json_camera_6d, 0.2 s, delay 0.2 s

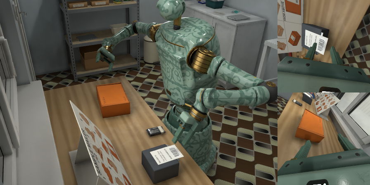R -213 -166 1610, -5 73 -68, -68 -52 -52, 90. L 168 197 1068, -46 84 28, 80 26 54, 46. Base. Camera 827, -1 -86 -51
{"right": {"position": [-0.213, -0.166, 1.610], "rotation": [0.734, -0.437, -0.519, -0.678, -0.523, -0.517], "gripper": 0.090}, "left": {"position": [0.168, 0.197, 1.068], "rotation": [-0.383, -0.476, 0.792, 0.801, 0.257, 0.541], "gripper": 0.046}, "base": [0.000, 0.000, 0.000]}

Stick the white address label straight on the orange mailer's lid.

{"right": {"position": [-0.213, -0.166, 1.610], "rotation": [0.734, -0.438, -0.519, -0.678, -0.523, -0.517], "gripper": 0.090}, "left": {"position": [0.162, 0.213, 1.065], "rotation": [-0.392, -0.461, 0.796, 0.776, 0.299, 0.555], "gripper": 0.046}, "base": [0.000, 0.000, 0.000]}
